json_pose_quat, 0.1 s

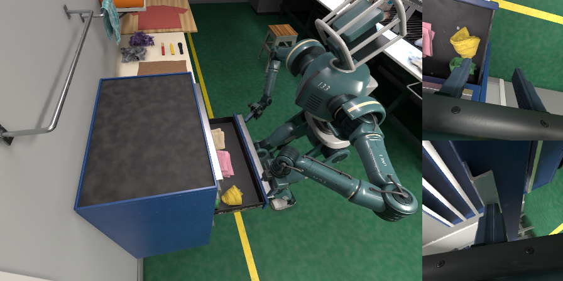R 267 -238 641, 80 55 -22, -25 -2 -97, 0. L 386 322 858, 8 0 -100, 0 100 0, 59. Base. Camera 712 651 1639, -15 -60 -79, -98 19 4
{"right": {"position": [0.267, -0.238, 0.641], "rotation": [0.570, -0.666, 0.408, -0.255], "gripper": 0.000}, "left": {"position": [0.386, 0.322, 0.858], "rotation": [0.042, 0.000, 0.999, -0.002], "gripper": 0.059}, "base": [0.000, 0.000, 0.000]}

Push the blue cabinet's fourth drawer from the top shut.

{"right": {"position": [0.285, -0.238, 0.641], "rotation": [0.567, -0.663, 0.412, -0.262]}}
